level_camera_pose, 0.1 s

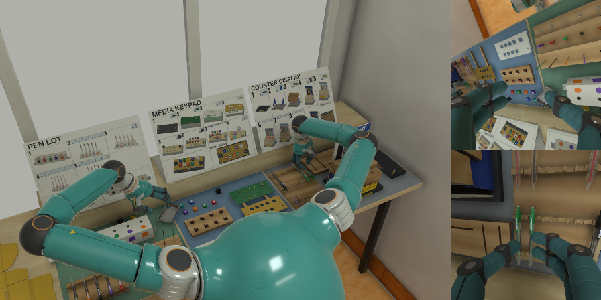R 341 1170 1354, 20 97 13, -84 24 -49, 14, tips 0 -16 145, 12 15 146, -12 15 147. L -223 1025 967, 44 87 23, -88 47 -7, 50, tips 0 34 145, 12 -33 147, -12 -32 146. Base. Camera 1259, 0 63 78, 100 0 0
R585793589520597513416524451014t500500500i500500500m500500500 L444756492544587523412547493050t500500500i500500500m500500500 B500500500

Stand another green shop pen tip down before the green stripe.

R584796593520598510413522456014t500501500m500499500 L444756492544586523412547493050i500501500
